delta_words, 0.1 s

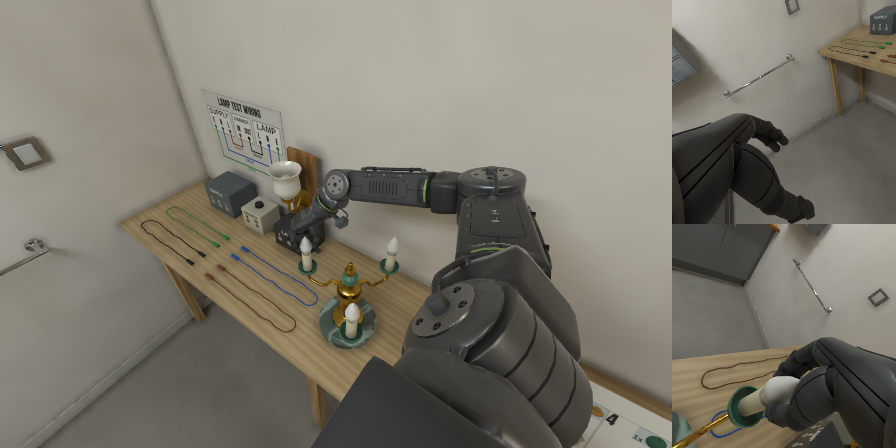R -77 533 520, 1 100 -1, -100 1 -3, 24, tips 12 20 104, 21 57 106, 5 56 105, -8 34 53, -18 33 48. L -461 497 -111, 16 96 22, 80 0 -60, 65, tips 13 -1 104, 20 -78 106, 5 -78 105, -8 -34 55, -18 -33 50. Base. Head -53 41. Camera 1595, 0 66 75, 100 0 0

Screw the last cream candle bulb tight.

R left 1 near 1 cw 29 tipleft 1 close 15t502513497i498490497m500493498r500500498l501501499 L left 1 close 1t500500500i500501500m500500500r500500500l500500500 B500500500
